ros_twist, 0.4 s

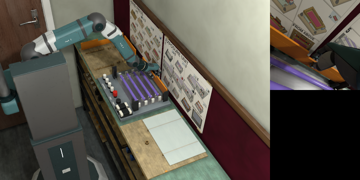R 67 -675 913, 8 -20 -98, -13 -97 19, 3, tips 15 38 124, 23 55 126, 7 57 125. Base. Camera -1279 75 2225, 66 -31 -68, -42 -91 0

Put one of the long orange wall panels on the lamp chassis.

twist: {linear: {x: 0.001, y: 0.003, z: -0.066}, angular: {x: -0.04, y: -0.02, z: 0.00}}
gripper: {position: 0.000}
thumb: {thumb_x: 0.000, thumb_y: 0.000, thumb_z: 0.000}
index: {index_x: 0.000, index_y: 0.000, index_z: 0.000}
middle: {middle_x: 0.000, middle_y: 0.000, middle_z: 0.000}
cmd_vel: {linear: {x: 0.000, y: 0.000}, angular: {z: 0.000}}
